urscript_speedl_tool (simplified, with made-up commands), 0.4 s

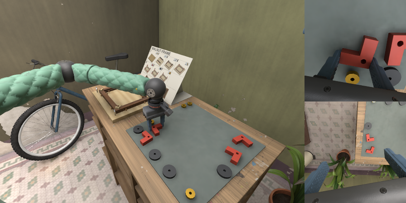R 320 37 247, 0 100 0, -77 0 64, 110. L 5 496 542, 0 100 0, -90 0 -43, 55. Base. Camera 519, -1 54 84, 100 3 0

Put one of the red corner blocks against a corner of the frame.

right: speedl(in_tool([0.000, -0.001, 0.000, 0.00, 0.00, 0.00]), a=5)
right: rq_move(0)
left: speedl(in_tool([-0.046, 0.020, -0.115, 0.00, 0.00, 0.00]), a=5)
left: rq_move(149)
set_base([0.000, 0.000, 0.000])
